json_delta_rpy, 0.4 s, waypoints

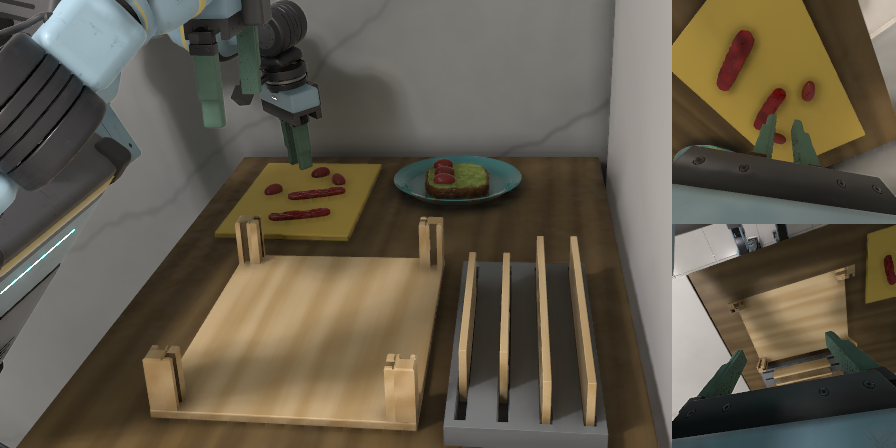R 430 45 293, 0 0 -100, 0 100 0, 110. L 365 493 67, 8 6 -100, -68 73 -1, 22. Base. Camera 765 -873 557, -23 89 -39, 97 22 -6

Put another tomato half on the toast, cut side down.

{"right": {"position": {"x": -0.2, "y": 0.3, "z": -0.1}, "rotation": {"roll": 0.0, "pitch": -0.1, "yaw": 0.0}}, "left": {"position": {"x": -47.2, "y": -4.7, "z": -21.4}, "rotation": {"roll": 0.4, "pitch": -0.5, "yaw": 7.3}}, "base": {"forward": -0.1, "left": 0.1, "turn_left": 0.0}}
